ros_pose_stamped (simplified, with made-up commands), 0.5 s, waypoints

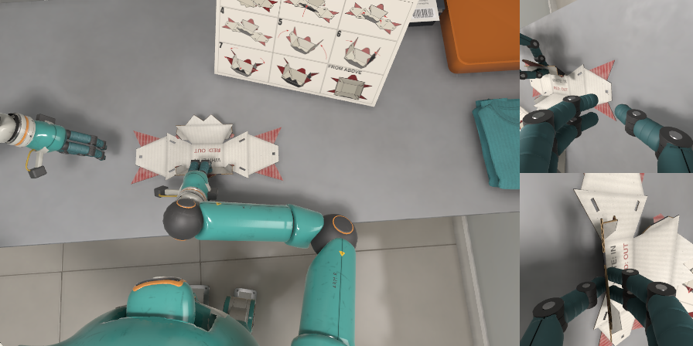R 424 -4 868, 54 2 -84, 84 7 54, 0, tips 0 -7 145, 12 7 146, -12 7 147. L 440 230 934, 2 -52 -85, 1 85 -52, 18, tips 0 18 146, 12 -17 146, -12 -16 146. Base. Camera 242 -149 1772, 21 2 -98, 8 -100 0
right_pose: {position: {x: 0.4238, y: -0.0044, z: 0.8684}, orientation: {x: 0.651, y: 0.705, z: 0.198, w: 0.200}}
right_gripper: {position: 0.0000}
right_thumb: {thumb_x: 0.0000, thumb_y: -0.0074, thumb_z: 0.1451}
right_index: {index_x: 0.0115, index_y: 0.0066, index_z: 0.1465}
right_middle: {middle_x: -0.0115, middle_y: 0.0072, middle_z: 0.1465}
left_pose: {position: {x: 0.4402, y: 0.2305, z: 0.9342}, orientation: {x: 0.000, y: 0.962, z: -0.271, w: 0.009}}
left_gripper: {position: 0.0177}
left_thumb: {thumb_x: 0.0000, thumb_y: 0.0181, thumb_z: 0.1456}
left_index: {index_x: 0.0115, index_y: -0.0172, index_z: 0.1465}
left_middle: {middle_x: -0.0115, middle_y: -0.0163, middle_z: 0.1464}
base: {forward: 0.0000, left: 0.0000, turn_left: 0.000}

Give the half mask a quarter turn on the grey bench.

right_pose: {position: {x: 0.4236, y: -0.0024, z: 0.8684}, orientation: {x: 0.672, y: 0.686, z: 0.192, w: 0.204}}
right_thumb: {thumb_x: 0.0000, thumb_y: -0.0093, thumb_z: 0.1451}
right_index: {index_x: 0.0115, index_y: 0.0082, index_z: 0.1464}
right_middle: {middle_x: -0.0115, middle_y: 0.0087, middle_z: 0.1464}
left_pose: {position: {x: 0.4401, y: 0.2302, z: 0.9347}, orientation: {x: 0.000, y: 0.962, z: -0.271, w: 0.010}}
left_gripper: {position: 0.0176}
left_thumb: {thumb_x: 0.0000, thumb_y: 0.0173, thumb_z: 0.1456}
left_index: {index_x: 0.0115, index_y: -0.0170, index_z: 0.1465}
left_middle: {middle_x: -0.0115, middle_y: -0.0175, middle_z: 0.1471}
base: {forward: -0.0001, left: -0.0001, turn_left: 0.000}
